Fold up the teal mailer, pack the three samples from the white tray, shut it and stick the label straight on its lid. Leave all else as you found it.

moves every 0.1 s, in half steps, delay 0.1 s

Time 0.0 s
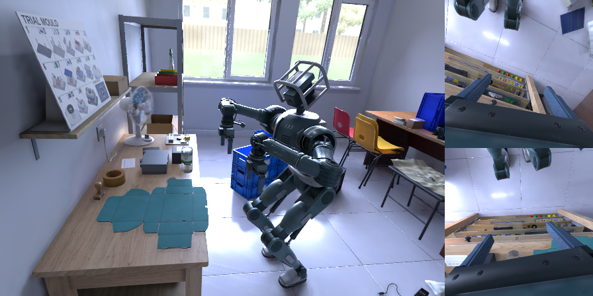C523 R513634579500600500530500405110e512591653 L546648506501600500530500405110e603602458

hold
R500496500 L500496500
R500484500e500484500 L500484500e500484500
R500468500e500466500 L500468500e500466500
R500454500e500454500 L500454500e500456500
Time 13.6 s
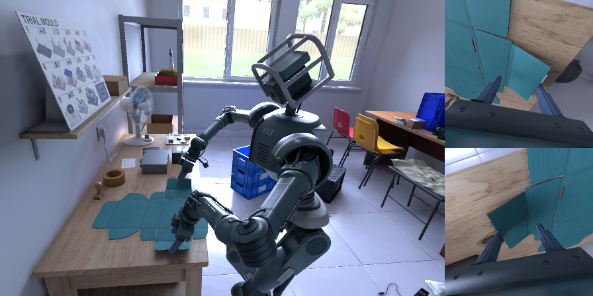C523 R454664536458589479510482402071e519592605 L466666432455589512509517402071e525597361

R501456479479500499500 L499456521521500501500
R502452474484498499500 L498454526516502501500
R502448469 L498448531
R502448460503500500500e473484488 L498448540497500500500
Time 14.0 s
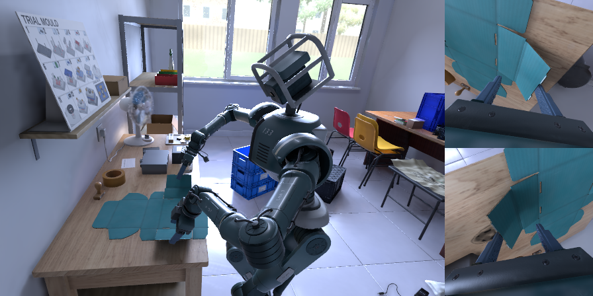C523 R454655533459586468509469405070e522589607 L466657436454586522510530405071e527595359

R504450452513500501500 L496448548487500499500e440476537
R504454440520500502500 L493454560482500499500
R507460429520500502500 L492460570479500499500
R508470425513500501500 L494472577486500498500
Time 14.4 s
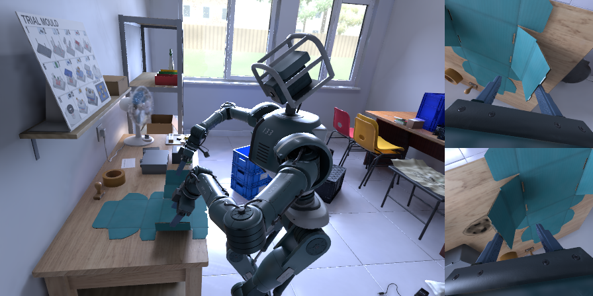C523 R455644523459588475510477403070e513587603 L465646445454588516510523403070e516591366

R507480435504498498500 L495482567
R500500489497498489500 L500500511505502489500
R496518548492496479500 L506518450512504478500
R494534579484494474500 L508534419521506478500
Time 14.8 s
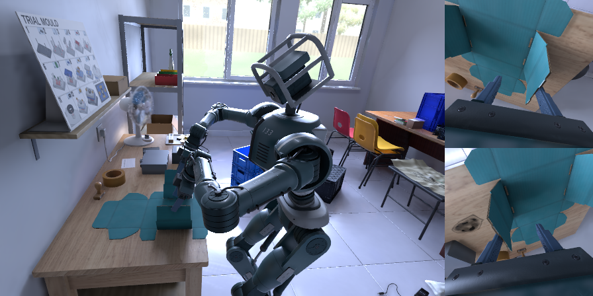C523 R456641513461590479510482402070e503586594 L464643456458590511510517402070e506590377

R494542582478494474500 L508542416528508479500e587506420
R492550584475492474500 L508548416531508479500
R492548578475492477500 L506546421529506481500
R496530551484496488500 L504530449518504490500
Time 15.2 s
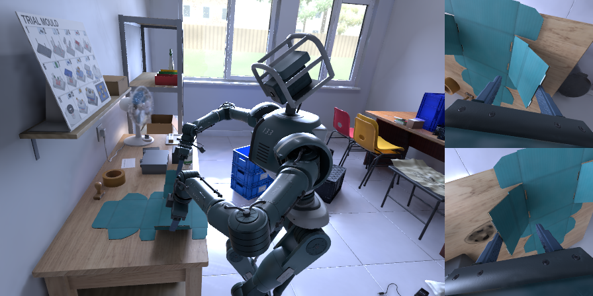C523 R455649530481592465509466406070e515588604 L466651439474592530509533406070e523591361

R498510520
R500500500
hold
L500500500
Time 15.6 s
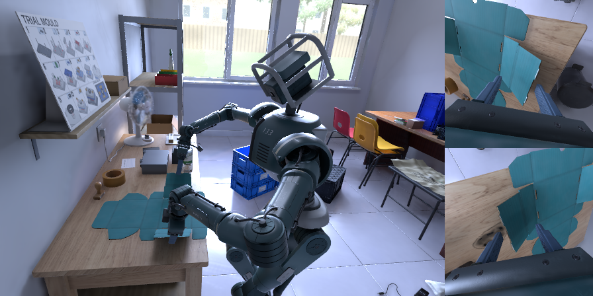C523 R454653536486590458509459409069e518589606 L466655432479590538509540409070e529592358

hold
R523500502 L523500502
R564496505500500497500 L564498505
R596494509 L596496509
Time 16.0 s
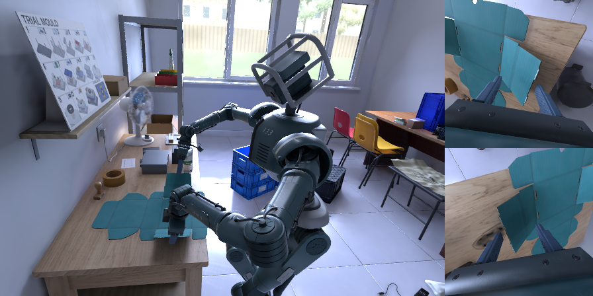C523 R456653536486590458509459409069e519588606 L468655433479590537509540409070e530592357

R603496507501498499500 L602496511499500499500
R589508493508496497500 L586510523491504495500
R564526470521492492500 L556528540478508488500
R540544449535486489500e414522463 L527546556468512481500e396526561
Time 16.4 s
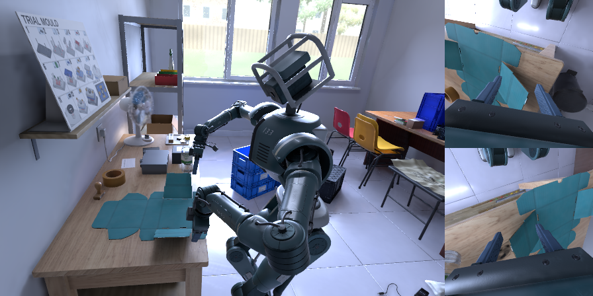C523 R476653537488591461509461408069e532586612 L487655435480591535509537408070e538592353

R521556434543484486500 L506556566461516477500e364528597
R511560439539486488500 L499560559463514478500
R507560457528490491500 L498560542474510487500
R505554477515496495500 L501554523487504493500
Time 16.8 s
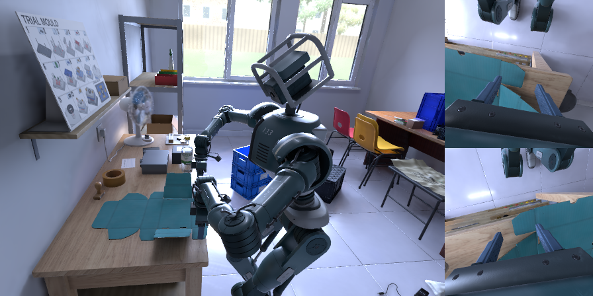C523 R481664525499599486517487402069e510592600 L490665448496599512503512401070e514598370

R503540491 L500540508494502497500
R501526499500500500500 L499524501
L500512500
R500508500
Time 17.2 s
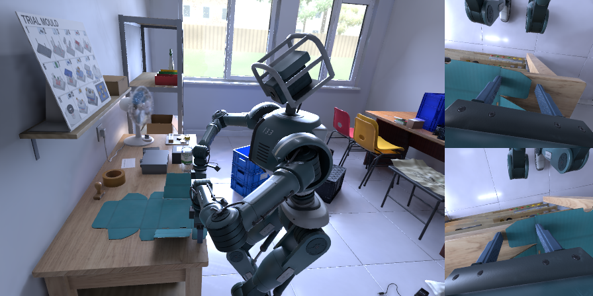C523 R482672522501600493518493402069e505597594 L491673451500600505501505400070e510602377

hold
hold
R500506494 L499508507
R500504486 L499504516
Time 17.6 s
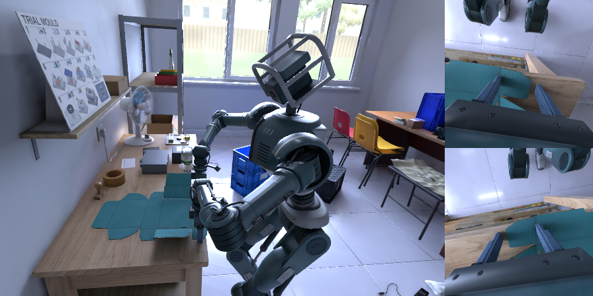C523 R482672522500600494518494402070e504597594 L491673451500600504501504400070e509602377

R499504480 L499504521
R501502479 L499504521
R501502482 L499504516
R501500490496498502500 L499502510504500504500
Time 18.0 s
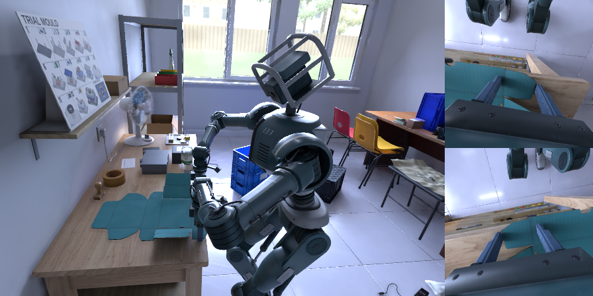C523 R482672520501600495518495402071e503597592 L490673454500600504501504400071e508603379

R500498492493498516500 L499500507503500517500
R500494492492500529500 L499498507502498530500
R501492490491500536500 L499494507501498537500
R503488489491500536500 L499492507500500538500e501506501
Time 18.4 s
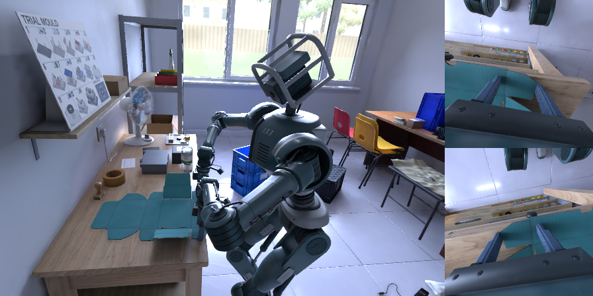C523 R482672519487599494518497402071e504598593 L490673454486599503502503400071e509604379

R503486489491500538500 L499488510500500538500e497508509
R501482487488502536500 L498482514502498538500e499512507
R501470482478510520500 L498472517518490525500e512508490
R501460479469514504495 L499462521531486510494
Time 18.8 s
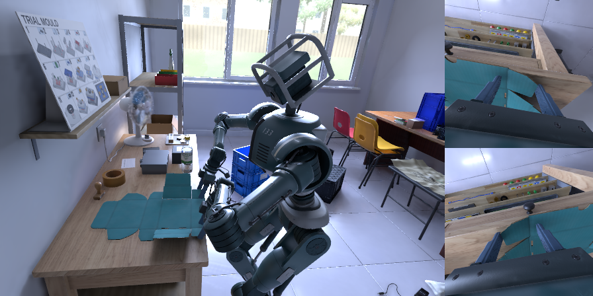C523 R482669519462592490516496401072e508600596 L490670454461592501504503400072e509606380

R502456472470510497500 L498456526530490503500
R505460469480502498482 L498458534521498501484
R503470467493500499500 L495468537506502500500
R503480465503500500484 L497478538497502500485
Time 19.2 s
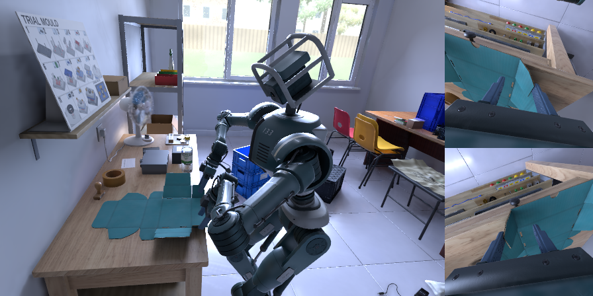C523 R482660514461590478510481402054e512598599 L489662459458590513510519402054e511605376

R503490462503500500500 L495490537
R502496463497500500488 L495500537503500500488
R503506465489500500500 L497508535511500500500e493510516
R503514465483500498497 L498514537518500501496e503514506
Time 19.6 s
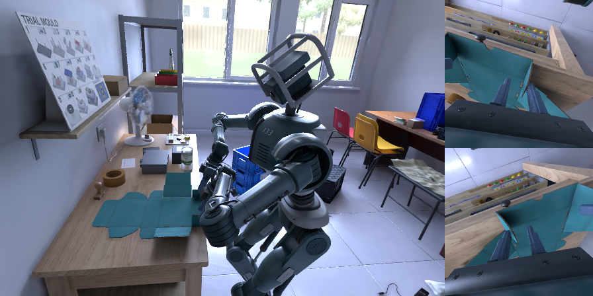C523 R483658506461590478509480402033e505600593 L488660467458590513510518402033e505606384

R505524466480500498500 L497524533520500502500
R502530469482500499500 L497532530517500502500
R504534476487500499500e503518497 L498536523513500501500
R502530483493500499500 L499532516510500501500
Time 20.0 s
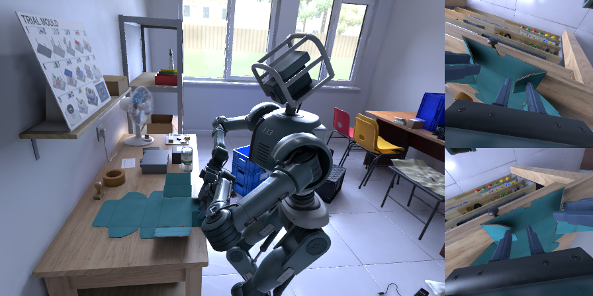C523 R484664499462587467509468406031e505605592 L488666474457587524510531405030e507610385

R501520490 L500520508
R501506499499500501500 L501504501499500501500
R499484510509502511500 L501484493486498509500
R498468523522506521500 L502470480476496516500
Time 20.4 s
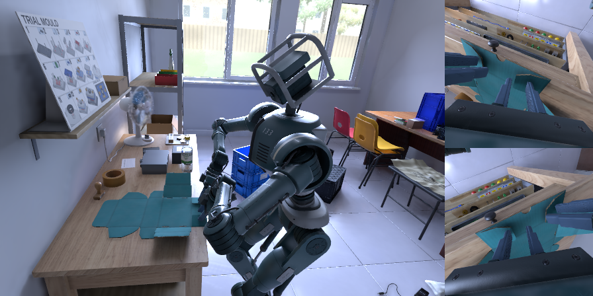C523 R484667498462586466509467406030e505607590 L488668475456586525510532406030e508613386

R495468534529506528500 L502468466467494521500
R495478543532504527494 L503478456464494521494e475486532
R494494538525502521500e484490488 L502492460471496516500
R492506526515502514500e474470487 L498504468482498510500
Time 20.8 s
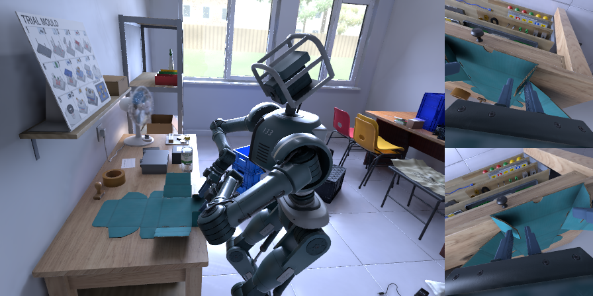C523 R483661505445582484510488401024e503607588 L488663468443582503510511401024e504612392

R493512516509500508500e448428470 L494510475489500509500
R495514520509500508500e426390444 L494512475489500509500
R492514526510500510500e421374414 L494512475489500509500
R490512531512502508500e440392415 L495510479492500506500
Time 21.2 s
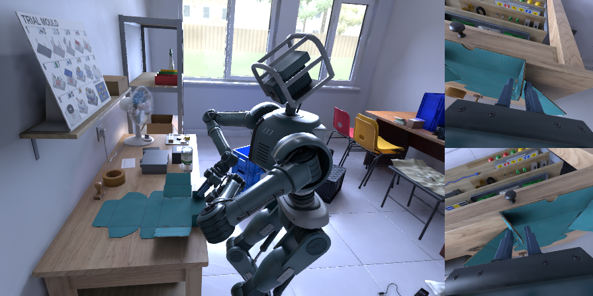C523 R482663509439578490511496401025e493594581 L487665462438578496510502400024e503611392

R491506521e472436448 L497504489494500503500
hold
hold
L500500500
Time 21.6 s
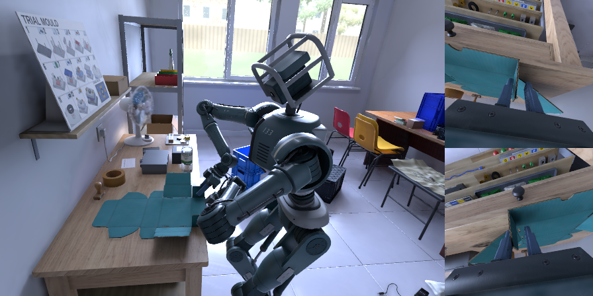C523 R480664513436577493510500401024e485579570 L487666460436577493510499400024e503611392

R500500503500500500497e500496497 L500500503500500500497
R499500510e494472483 L497500511
R495500514501500499497e492458476 L496498516500498500497
R496500510501500499497e495472485 L496498510
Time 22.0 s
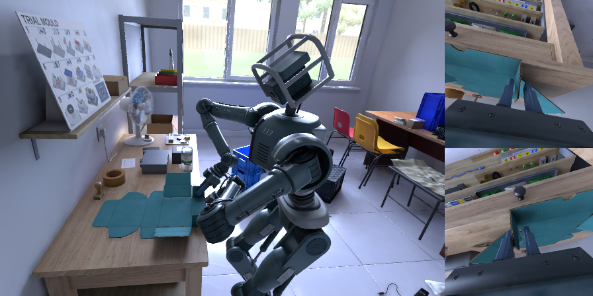C523 R480664514436577493510500401020e485577568 L487666462436577493510499400018e503611393

R499500504500500500497 L499500504500500500497
R501500501500500500497
R500500500500500500497 L500500500500500500497
R499500499500500500497
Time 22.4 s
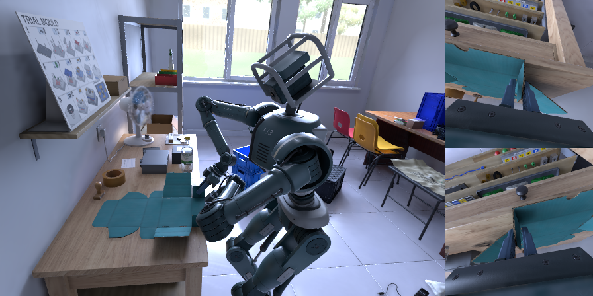C523 R479664515436577493510500401014e484573566 L486666462436577493510499401012e502611394

R500500500500500500497 L500500500500500500497
R500500500500500500497
R500500500500500500497 L500500500500500500497
hold
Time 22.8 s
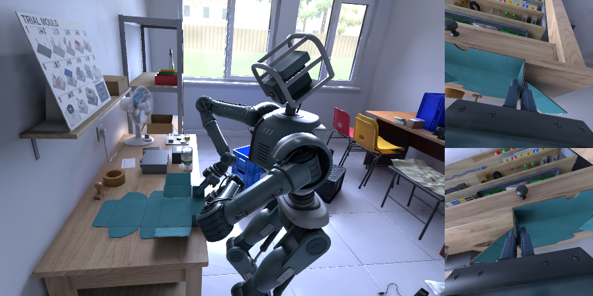C523 R479664515436577493510500401006e484573566 L486666462436577493510499401004e502611394

R500500500500500500497
hold
L501500499500500500497
hold
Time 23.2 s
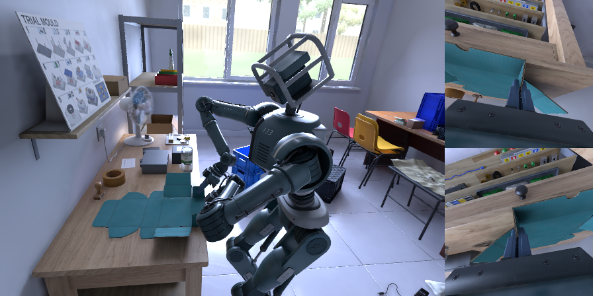C523 R479664514436577493510500401003e484573566 L486666463436577493510499401003e502611394

hold
R500500500500500500506 L499500499500500500506
hold
hold
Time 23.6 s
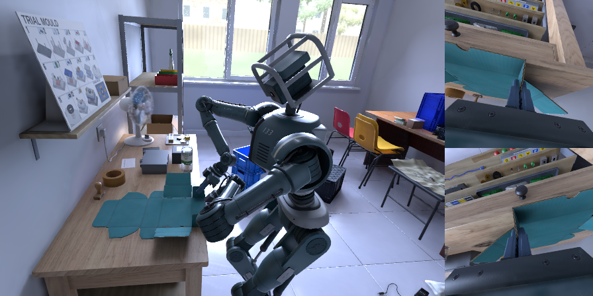C523 R479664514437577493510499401003e484573567 L486666462436577493510500400003e503611394

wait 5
R500500503503500500500
hold
L501500499
hold
hold
R497500503502500486500e511486524 L494500497500498486500
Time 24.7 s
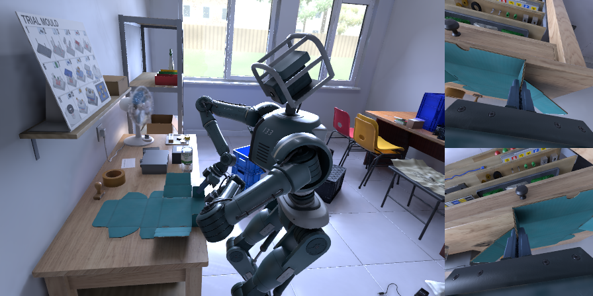C523 R479664515437577493510500401003e484573566 L486666463436577494510500400003e503611394

R492498503503500470500e521468539 L490496496501498470500
R489496503505500463500e524464542 L487494496503498462500
R487496502505500463500e521470531 L487494496502498460500
R487498502505500463500e516476524 L487496496502498460500
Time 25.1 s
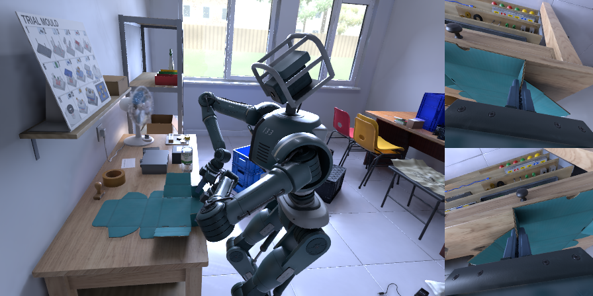C523 R478663515450587495510500401003e487568572 L485665462450586495510500401003e503608391

R486498503505500463500e512484514 L487496496502498460500
R484498502506500462500e506492508 L487496496502498460500
R484500502506500462500e502504504 L486496495502500460500
R486500500506500462500e497516500 L486498495502500460500
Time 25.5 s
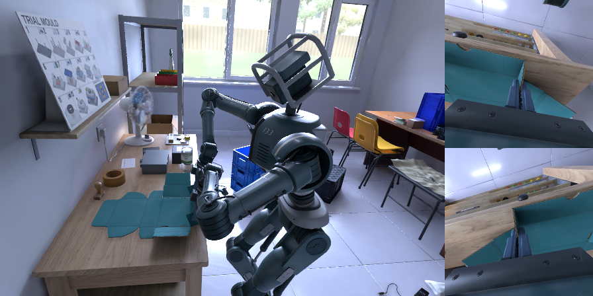C523 R475662514475597497510500401003e490565576 L482664462475597497510500401003e502604389

R484502502505500463500e494526497 L486500498502498460500
R484504502505500463500e490524490 L486500498502498460500
R486506503503500462500 L486500498503498462500
R484508502506498462500 L486502498503500462500
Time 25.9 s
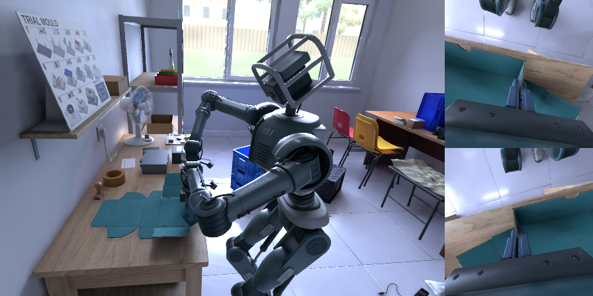C523 R472662514502600500510500400003e489568576 L479664462502600500510500401003e501603390

R484510502506498462500 L486504498503500462500
R484512502505498463500 L486506498502500463500
R487514502505500463500 L486506498502500463500
R487516502506500464500 L486508498500500465500
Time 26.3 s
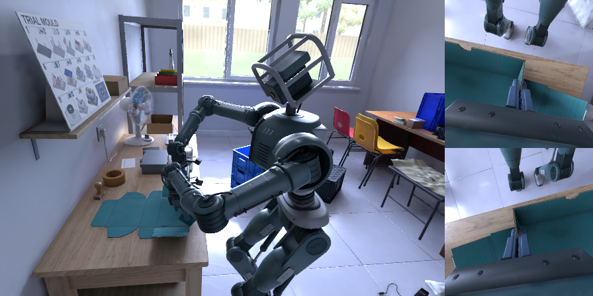C523 R470662514530595502510499401003e486574570 L476664461530595503510500401003e499605395

R487516502506498464500 L486510498500500465500
R487518502505498463500 L486512498500500465500
R489520503503498465500 L486512498502500466500
R489520503505498466500 L486514498502500466500
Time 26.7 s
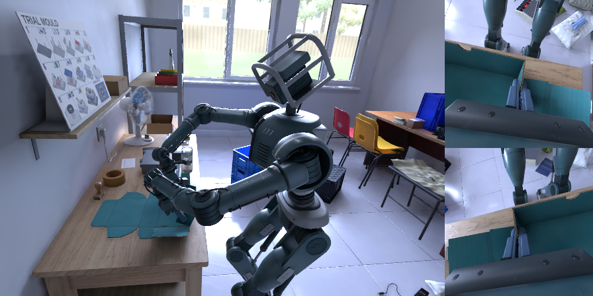C523 R467663513554584505510500401003e482583559 L474665461555583505510500401003e496607406

R492520503506498467500 L489514497502500469500
R496516502504500479500 L493510499499500480500
hold
R503510503 L500504500499500501500
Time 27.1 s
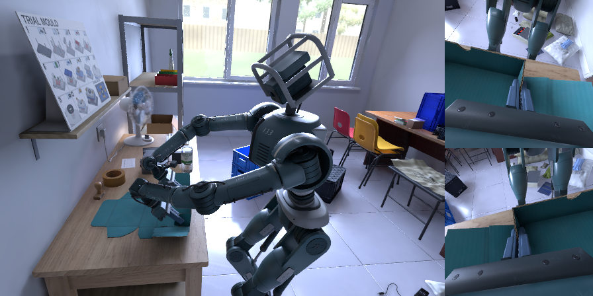C523 R465664513571570507510500401003e480593547 L472667461571570508510500401003e494608420

hold
R503510503500498500515 L500504500499500501515
hold
hold
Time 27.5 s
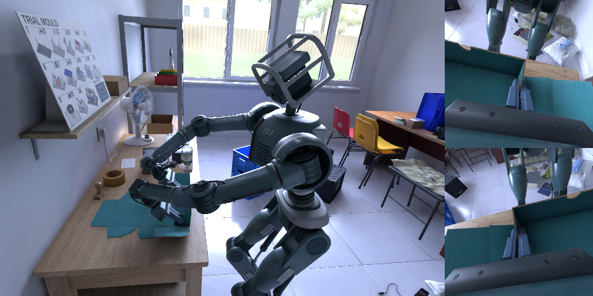C523 R465665513572569507510500400006e480593547 L472667461572569508511500401003e494608420

L500500500
R496496499 L496496499
R474476498500500506500 L473476496500500506500
R449454496499500513506 L450454494500500511506
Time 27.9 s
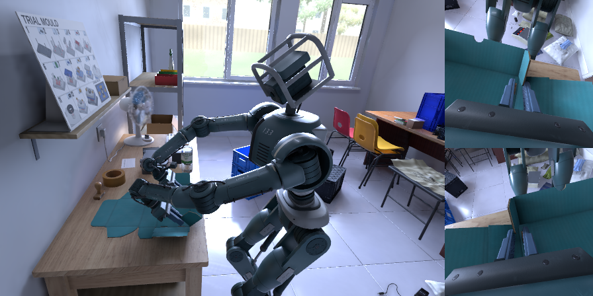C523 R465666514572569507510500401018e480593547 L472667461572569507510499401018e494608420

R438448499495502531500e493440513 L442448492499500530500
R441458502490504548508 L445456489500498550509
R446464504490504554500 L450464486499496557500e502462408
R452474504490504551511 L456472486499496554511e505468422
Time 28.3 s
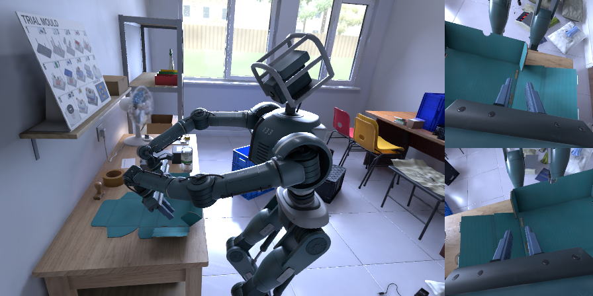C523 R453656513556583504509498400030e480582551 L460658459556583507511501401030e492600415

R451484508491504547500 L454484481498496545500e508476442
R451490511493506540515 L453490480500494541515e509480453
R448498514495508534500 L451498476500494535500e509490464
R448506517497508530518 L453504474498492528517e508496474
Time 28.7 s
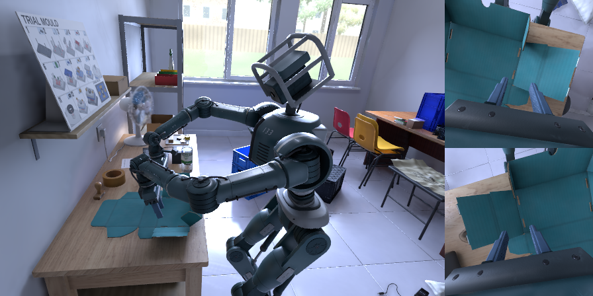C523 R443652515524597497507495400050e483573562 L450653455523597507513504401050e494595401

R447514518496508527500 L451514473498492526500
R452524515496506521508 L455522474498492523508
R466542512498506514500 L470542480499494516500
R482562508500504508500 L484562488500498508500
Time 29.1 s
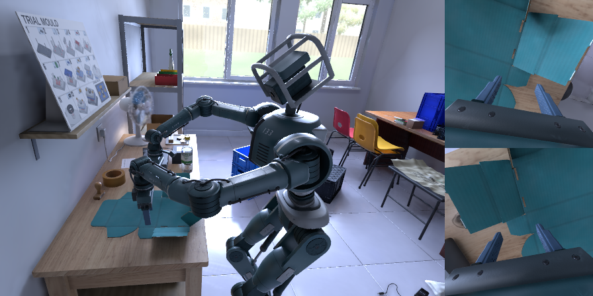C523 R432655518505600493503493400070e484573565 L440656450503600506518506402070e495595397

R494572503 L494572494
R500570500 L496570499
R500554500 L499554501
R500536500 L500536500
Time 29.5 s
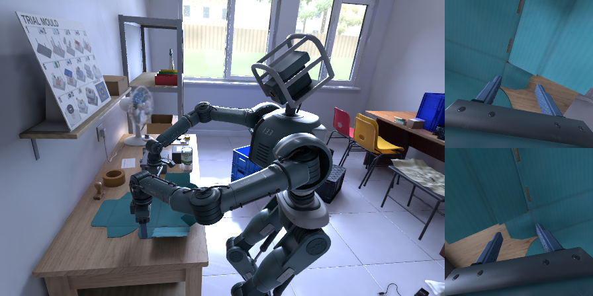C523 R430668519501600493501493400070e483581563 L438670448500600507519506402070e497601398

R500518500 L500518500
hold
hold
L500508500
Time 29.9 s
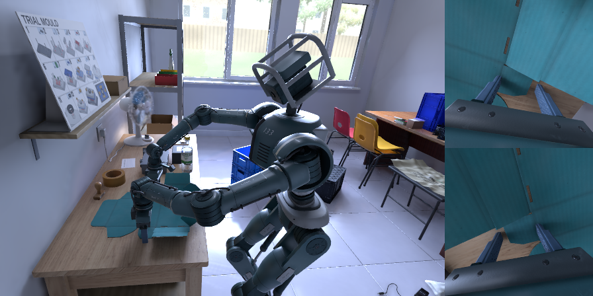C523 R430672519501600494501494400070e483583562 L439674448500600506519506402071e497604400

L499512501
hold
hold
R498510493 L492508509
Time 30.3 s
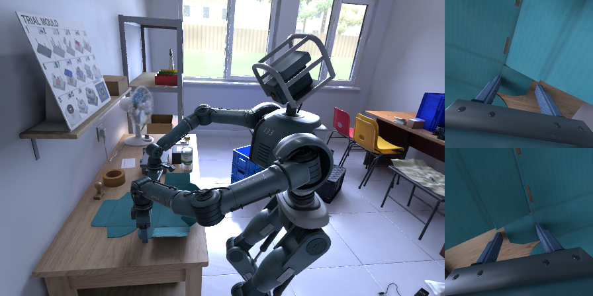C523 R430672519500600495501495400070e482583562 L439674448500600505519505402071e497604400

R495506487496500499500 L485504516
R495506482 L485504522
R497506477 L491504521
R498504479
